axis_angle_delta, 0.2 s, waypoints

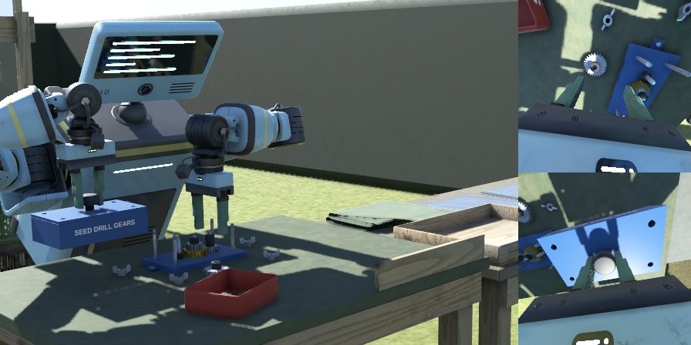R 386 -274 179, -1 1 -100, 0 -100 -1, 35. L 484 -36 102, 0 1 -100, -100 1 0, 72. Base. Camera 1896 -1136 490, -74 65 -15, 66 75 -2

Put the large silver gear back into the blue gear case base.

right position: 0.0 0.0 0.2; gripper: 2.5
left position: 2.1 -0.7 -1.8; rotation: -0.34 -0.94 -0.01 0.4
